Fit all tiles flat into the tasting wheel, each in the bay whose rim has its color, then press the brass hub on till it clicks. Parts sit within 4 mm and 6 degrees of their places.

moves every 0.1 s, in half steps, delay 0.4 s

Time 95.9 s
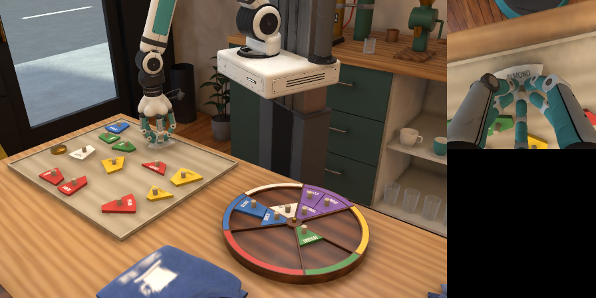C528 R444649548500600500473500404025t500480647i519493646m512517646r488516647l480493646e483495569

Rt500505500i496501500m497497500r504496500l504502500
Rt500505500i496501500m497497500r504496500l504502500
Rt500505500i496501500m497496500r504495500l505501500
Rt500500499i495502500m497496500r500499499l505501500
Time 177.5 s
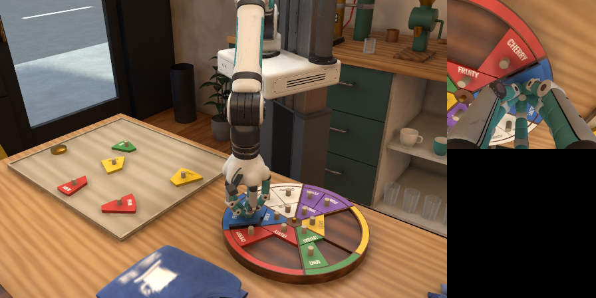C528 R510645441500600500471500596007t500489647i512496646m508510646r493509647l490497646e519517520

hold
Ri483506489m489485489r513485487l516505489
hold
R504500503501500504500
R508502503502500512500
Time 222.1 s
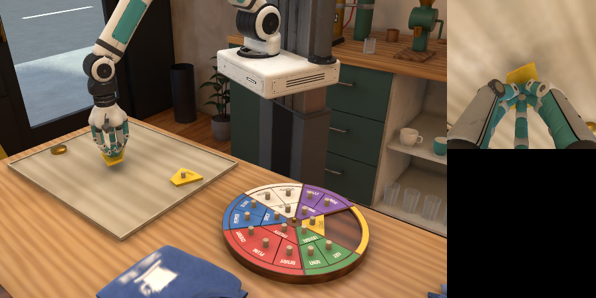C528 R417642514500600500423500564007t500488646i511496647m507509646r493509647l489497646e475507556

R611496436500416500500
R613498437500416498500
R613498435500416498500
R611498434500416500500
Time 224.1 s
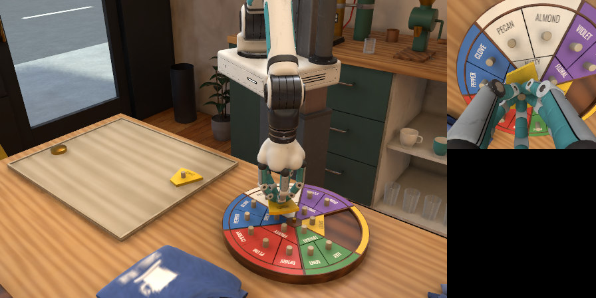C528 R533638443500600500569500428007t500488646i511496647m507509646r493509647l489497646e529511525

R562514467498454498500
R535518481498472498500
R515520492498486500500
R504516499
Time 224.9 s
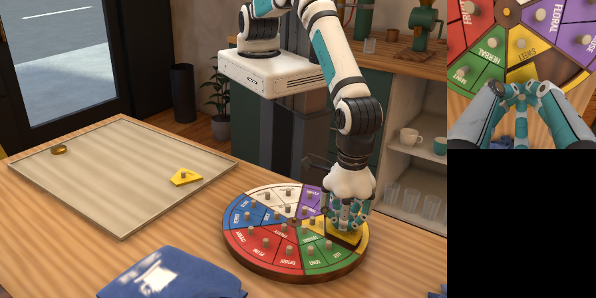C528 R563643425500600500600500498007t500488646i511496647m507509646r493509647l489497646e544531514

hold
hold
hold
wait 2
R497500506497500493500
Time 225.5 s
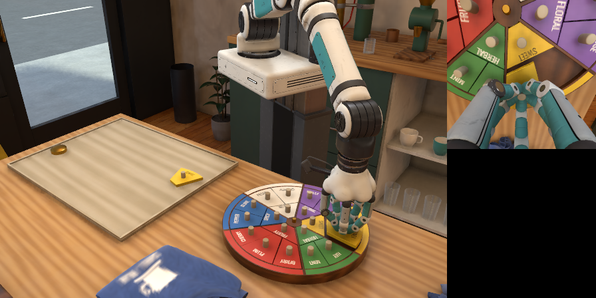C528 R563644425500600500600500497007t500488646i511496647m507509646r493509647l489497646e544532513

R495502507492500485500
R493504507491500482500
R493504505492500485500
R493504505495500491500
R493502505
R498502502503502507500
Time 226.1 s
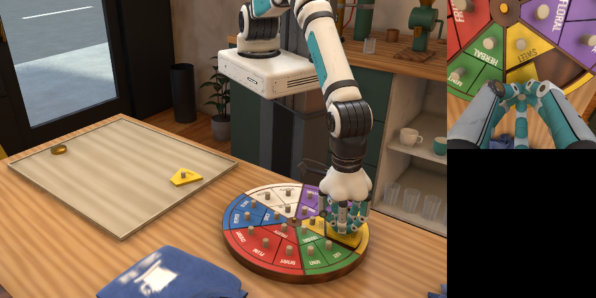C528 R562645426507600496600493498007t500488646i511496647m507509646r493509647l489497646e543530514

R502504500508500513500
R505506497508500515500i482507488l517506488
R505506497506500513500
R504502499505500509500
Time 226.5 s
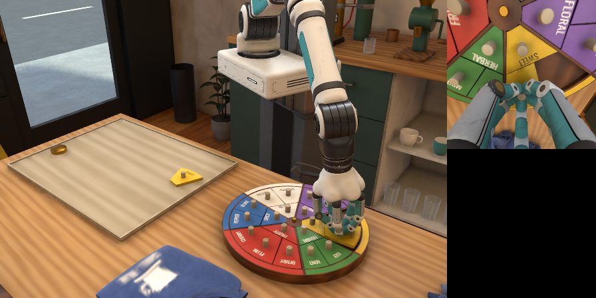C528 R561646426512599494599488498007t500488646i511496647m507509646r493509647l489497646e540528515

R502500500501500506500
R500500502
hold
hold
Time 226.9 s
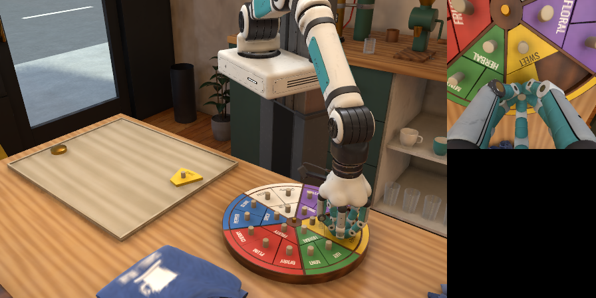C528 R562648425502600499600498497007t500489646i511496647m507510646r493509647l489497646e543533513

Rt500506497i490504495m495492495r506492495l509503495
Rt500499500i499500500m500499500r500499500l501500500
Ri501500500m500501500r500501500l499500500
Rm500501500r500501500
Rt500500499i501500499m500501499r500501499l499500499
Rt500499499m501501499r499501499
Rt500497499i502499499m502502499r498502499l497499499
Rt500497500i503499500r498502500l497499500
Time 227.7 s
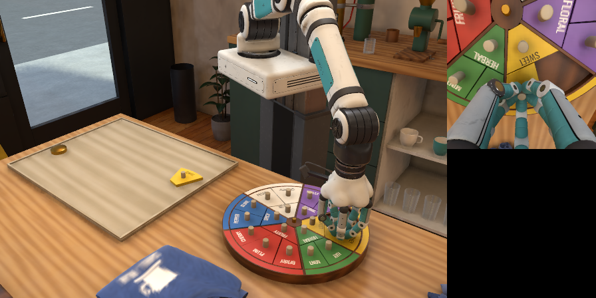C528 R562648425500600500600500497011t500487647i513496648m508511647r492511648l488496647e544534512

Rt500498501i503499500m501501500l498499500
Ri502499500
R500492502
R500480502t500501500
R497470504i499500500r499501500
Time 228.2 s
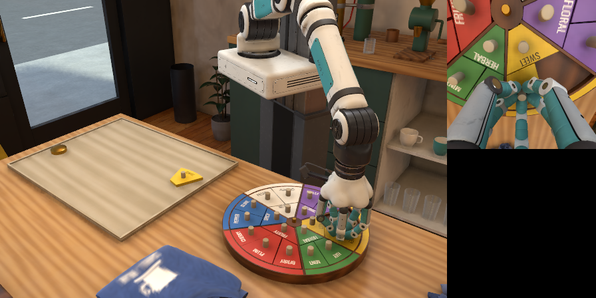C528 R562648425500600500600500497015t500485646i515495646m510513646r491512646l486496646e544534512

R495462507t500499500
R481464517t500496500i503499500m502503500r498503500l496499501
R463468529t500495500r498503500
R438476545
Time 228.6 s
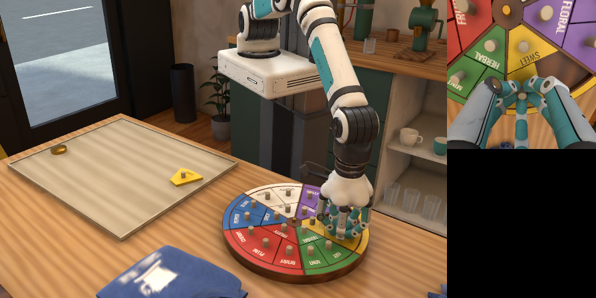C528 R562647425500600500600500497016t500484647i516495646m510513646r491513647l485495646e544533513

R417484562l498499500
R403490574500502500500
R397494579
R393498578
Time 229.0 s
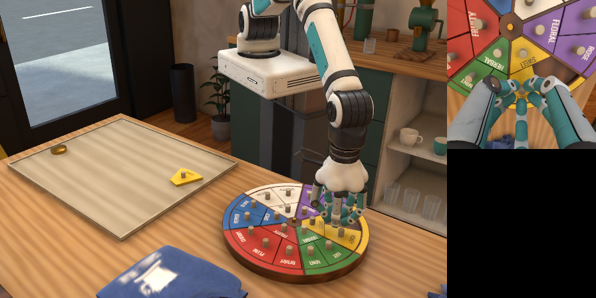C528 R558640428500600499600500497021t500481646i518494646m511515646r489515647l483495647e542525516

R393498578502500500500
R395498579502502500500
R394498581
R394498581
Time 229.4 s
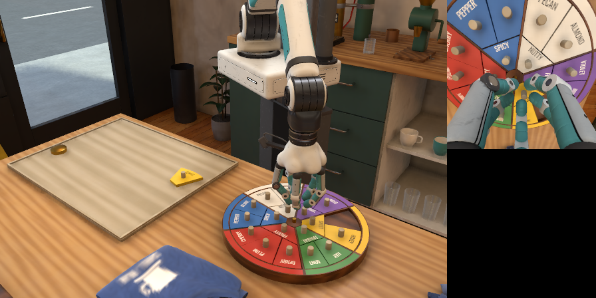C528 R538637443501600499600499496024t500480646i519494646m512516646r488516647l481494647e532512524

R394498581
R395500579
R395502579502502502500
R397504579
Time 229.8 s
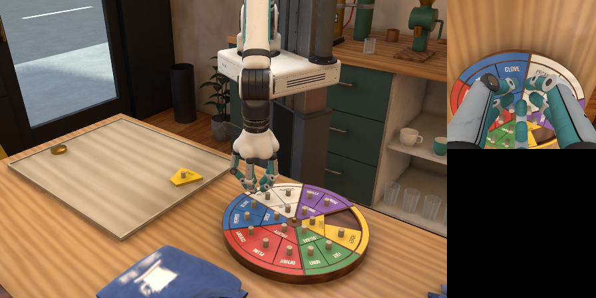C528 R514638460501600499600499495024t500480646i519494646m512516646r488516647l481494647e521503533

R399506575
R413510567500502500500
R433512552
R454510535
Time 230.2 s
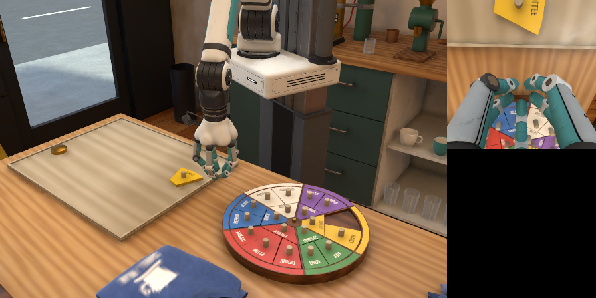C528 R491638477501600500600499495024t500479646i519494646m512516646r488516647l481494647e511498541

R477508521
R492506511
hold
R500498502
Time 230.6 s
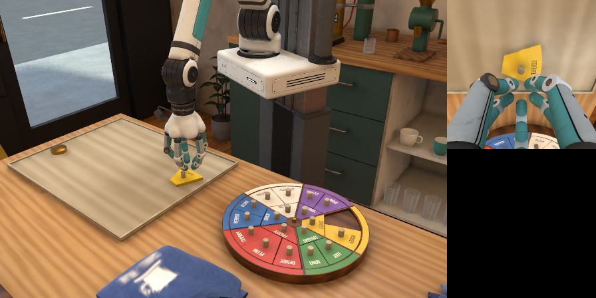C528 R472640491501600499600499494024t500479646i519494646m512516646r488516647l481494647e502497546

hold
hold
R502506502500500502500
R502514502
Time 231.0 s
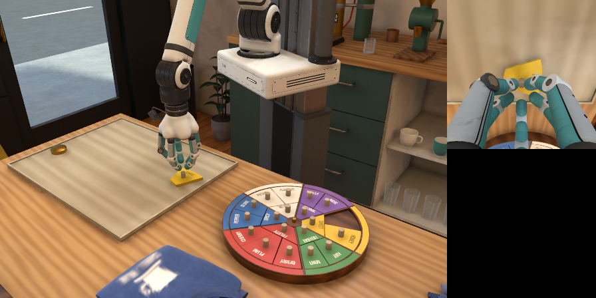C528 R469642494501600500600499494024t500479646i519494646m512516646r488516647l481494647e500498546

R502524500
R500528500
R502524502
R502516502
R501510504
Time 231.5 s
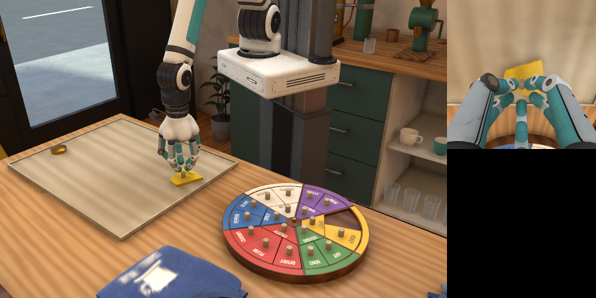C528 R469644494500600500600500494024t500479646i519494646m512516646r488516647l481494647e499499545

R500504502t500502500i499501500m499499500r501498500l502501500
R500500502t500505500i496502500m497497500r503496500l505502500
hold
Rt500505500i495501500m497496500r504495500l505502500
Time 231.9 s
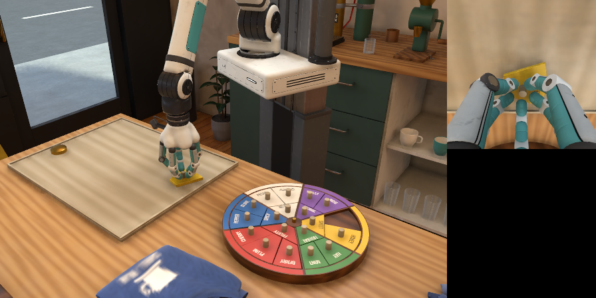C528 R469649493500600500600500494024t500479646i519494646m512516646r488516647l481494647e498502542

Rt500505500i495501500m497496500r504495500l505502500
Rt500505500i495501500m497496500r504495500l505501500
Rt500505500i495502500m497496500r504495499l505501500
Rt500500499i499500500m500500499r501499499l506502500
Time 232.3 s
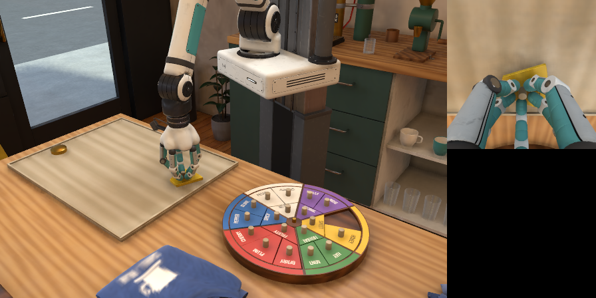C528 R469650493500600500600500494018t500483647i517495647m510514646r490514647l484495647e497502542

Rt500502499i497501499m499498499r502496498l503501499
Rt500507496i490503494m495492495r507491494l509503494
Rt500512494i484505490m490486491r511485490l515505489
Rt500514491i480507486m488483487r513482486l519506486
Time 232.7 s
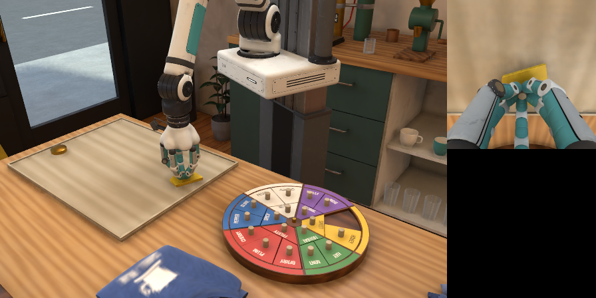C528 R469650493500600500600500494010t500487647i513496648m508511647r493510648l488496648e497502542

R502496502t500514492i481507487m488484488
R502484502r512483487
R502472502t500513493l518506488
R504460501m489485489
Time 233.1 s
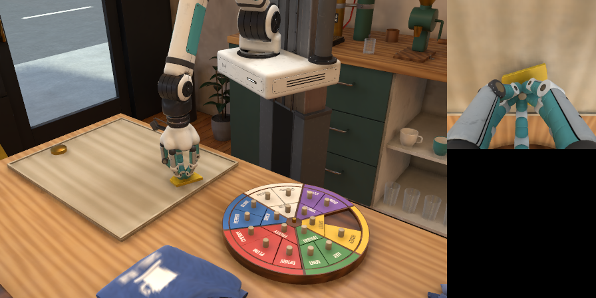C528 R469650493500600500600500494008t500488647i512496647m508510647r494509648l490497647e497502542

R510456498500502500500
R528460486500508500500
R550468475500512500500
R577478461500518500500
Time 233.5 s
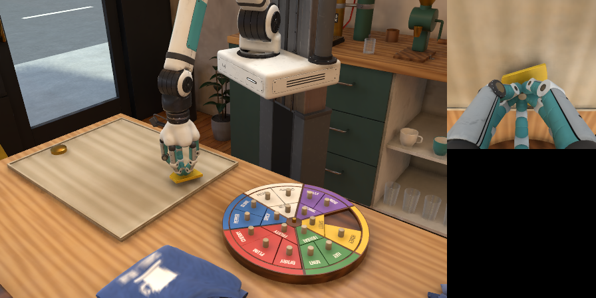C528 R469646493500600500600500494007t500489647i512496647m507510646r494509647l490497647e498500543

R595486450500522498500
R606494444500526498500
R610498442500526500500
R610498442500526500500
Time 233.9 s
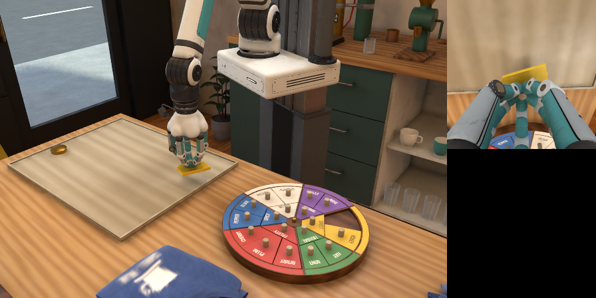C528 R477638489500600500599500487007t500489647i512496647m507510646r494509647l490497647e504496546

R610496442498528498500
R610498442498528498500
R612498443498526498500
R613498441498526498500
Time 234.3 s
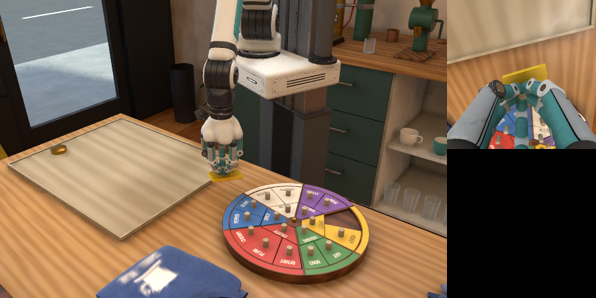C528 R500638476499600500595501468007t500489647i512496647m507510646r494509647l490497647e514497541

R611498440500528500500
R611500440500528500500
R610500442498526498500
R606502444498526498500
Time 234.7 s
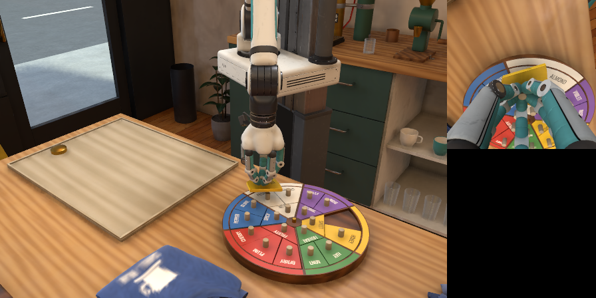C528 R524638463500600500586500449007t500489647i512496647m507510646r494509647l490497647e525501535

R599506449498524498500
R581510458498520500500
R562514469498514500500
R535518481498508498500
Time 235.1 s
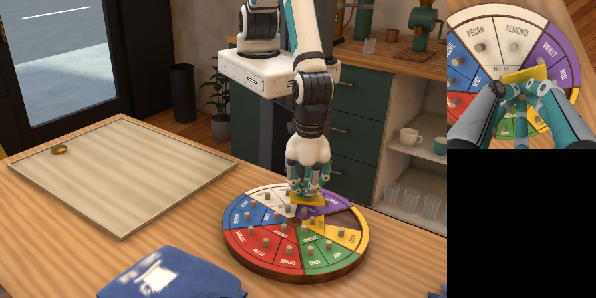C528 R548638449500600500574500433007t500489647i512496647m507510646r494509647l490497647e536508528

R515520492500504498500
R504516499i482508488m490484489
R502510502
R500504502498500500500
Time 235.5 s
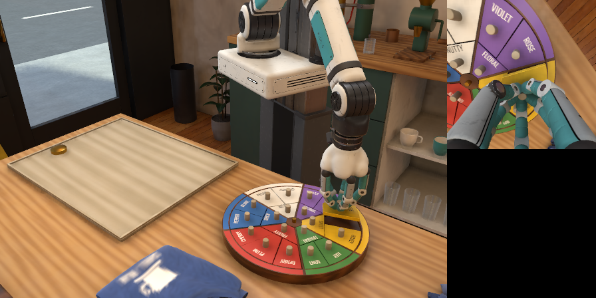C528 R565641440500600500564500423007t500489647i512496647m507510646r494509647l490497647e545517522

hold
hold
R496500501499500492500
R492502501500502484500
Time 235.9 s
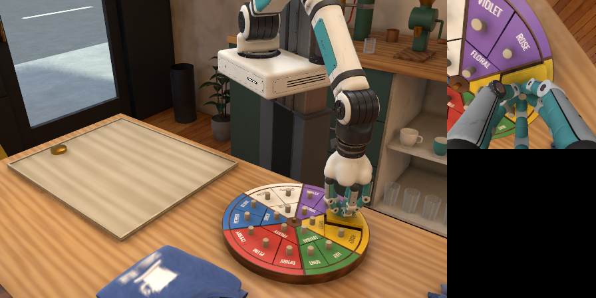C528 R566644440500600500563500423007t500489647i512496647m507510647r494509647l490497647e546521520

R490504502501502482500
R491506503501500482500
R493504503
R494502501
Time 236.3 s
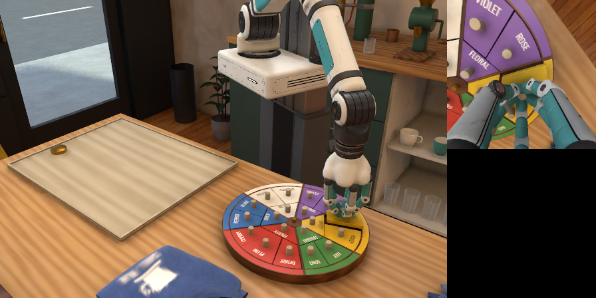C528 R566645439504600500563497422007t500489647i512496647m507510647r494509647l490497647e545521520

R498502502499500506500
R504504503500500514500
R508506503499500518500
R506506503500500516500
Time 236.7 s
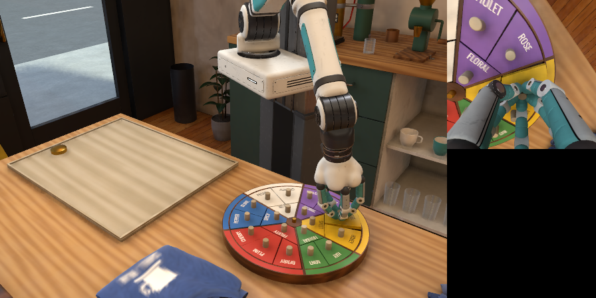C528 R564646439514599500562492422007t500489647i512496647m507510647r494509647l490497647e541521519

R504502503498500510500
R502500502499500506500
hold
hold
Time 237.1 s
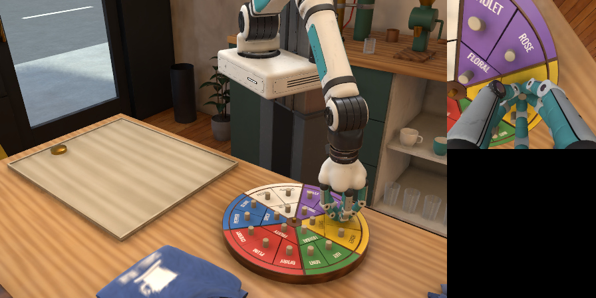C528 R565648439504600500563498422007t500489647i512496647m507510647r494509647l490497647e544522519

Rt500510494i486506491m492488492r509487491l514504491
Rt500503498i495502497m497496497r503495497l505501497
Rt500499500i501500500m500501500r500501500l499500500
hold
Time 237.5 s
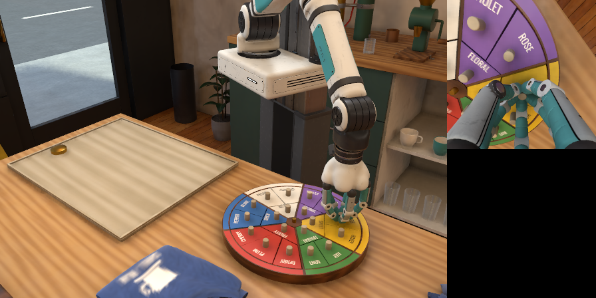C528 R565648439500600500563500422008t500488647i513496647m508511647r493509648l489496647e546523519

Rt500499500m501501500r500501500
Ri501500500l500500499
Rt500497499i503499499m502502499r498502499l497499499
Rt500496499i504499499m502503499r498503499l496499499
Rm502502500r497503499
Rt500499501i501500501m501501501r498503500
Rt500500501i499500501m500499501r499501500
R500496502m499499500
R500492502
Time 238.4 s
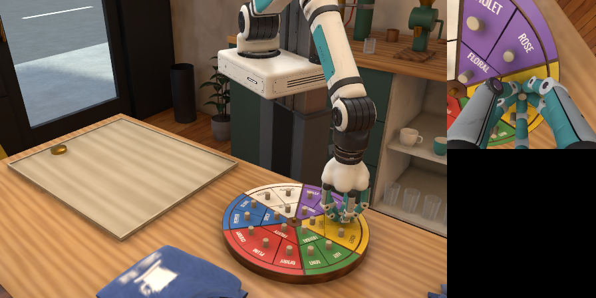C528 R565648439500600500563500422015t500485646i516495646m509513646r492512647l487496646e546523518

R500482502
R498472502
R498462502r500499500
R500458502
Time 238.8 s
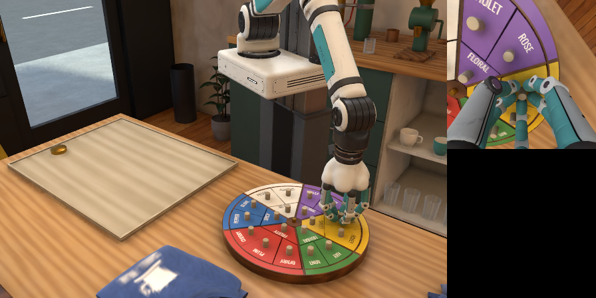C528 R565648439500600500563500422018t500483647i517495647m510514647r490514647l484495646e546523519

R500462502
R500468502
R500478502
R500488502
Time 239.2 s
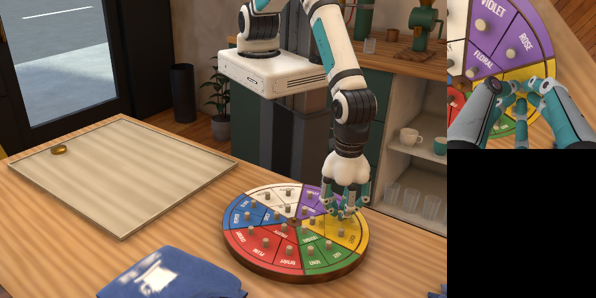C528 R565643439500600500563500422018t500483647i516495647m510514647r490514647l484495646e545520520

R500494502
hold
hold
hold
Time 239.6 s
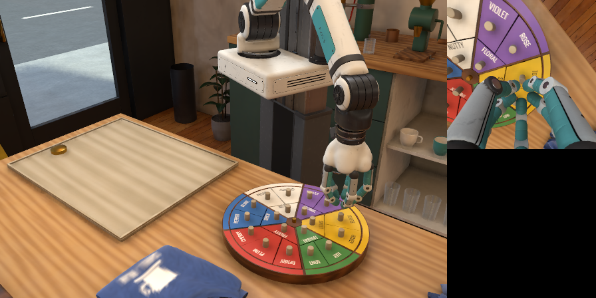C528 R565636439500600500563500422017t500483647i516495647m510514647r490513647l484495646e545516522

Rt500497501i505499502m502503501r498503501l495498503
Rt500479506i529491507m513517506r488517506l475492508
Rt500456506i556482504m527537506r473537506l436479503
Rt500440501i585472485m535548502r463551500l418473487
Rt500449496i571477478m533545495r470542497l431477480
Rt500467493r479529493l457486478
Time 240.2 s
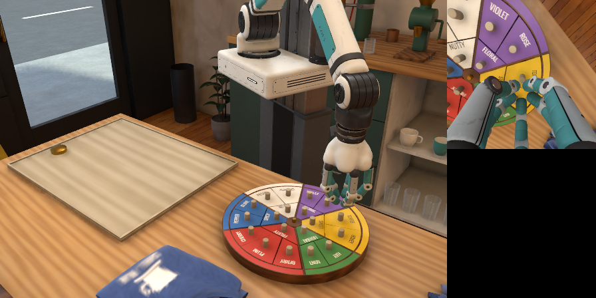C528 R565636439500600500563500422018t500483647i516494647m510514647r490514647l484495647e545516523

Rt500484495i518494487r490514495
Rt500494497i508497493l490497492
Ri507498494
Rt500509499m499499499r501499499l497499497
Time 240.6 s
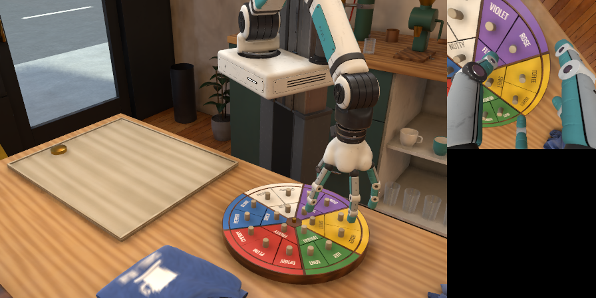C528 R565636439500600500563500422130t500425652i593470644m542558652r457559652l409471645e545516523

R495498505t500513500m497496499r503496499
R482498511t500513500m495493500r505493500
R462498520t500509500m494492500r506492500
R440498531t500506500m494491500r506491500
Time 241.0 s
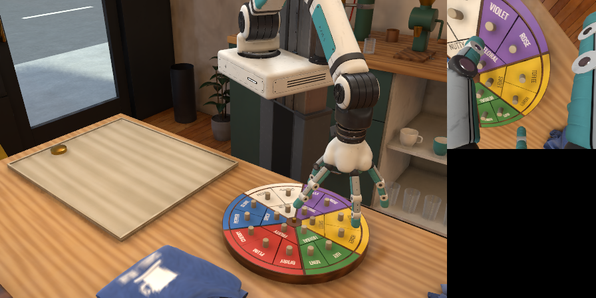C528 R565636439500600500563500422158t500411647i611464631m553572647r448572647l388464630e545516523

R414498543500502500500t500504500m494491500r506491500
R397500553t500503500m494491500r506491500
R388500557500502500500t500504500m493491500r507491500
R386498559500502500500t500505500m493491500r507491500
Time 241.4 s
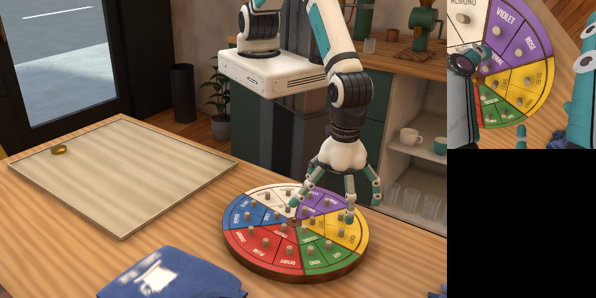C528 R561636441500600500563500422142t500425647i612464630m548565647r452565647l391465633e543514524

R385498561t500507500m493491500r507491500
R385500561502502502500t500507500m493491500r507491500
R386500559t500508500m493491500r507491500
R386498559500502502500t500508500m493491500r507491500
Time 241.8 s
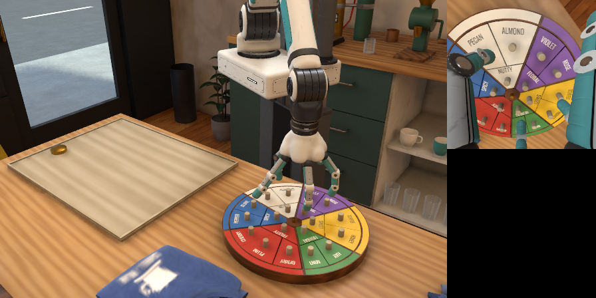C528 R540636452501600499562499421121t500430647i612464630m540555647r460555647l391465633e533506529

R385498561500504500500t500508500m493490500r507490500
R387500561t500508500m493490500r507490500
R387500559t500509500m496494500r503495500
R386500559502502502500t500510500m497495500r503495500
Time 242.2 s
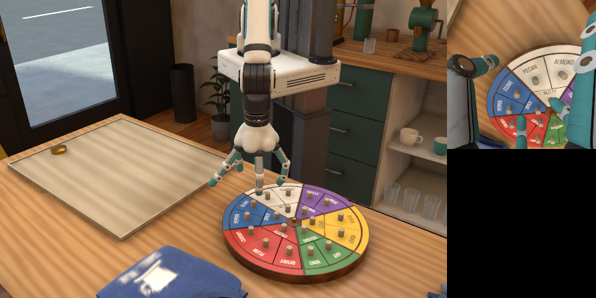C528 R515636464500600500561499421098t500438647i612464630m532544647r468544647l391465633e522500536

R386498559t500511500m498497500r502497500
R387498561500502502500m499499500r501499500
R387500561500502502500t500504499i499500500m497496499r503496499l497499497
R386500559t500501500i500500499m499499500r501499500l496499496
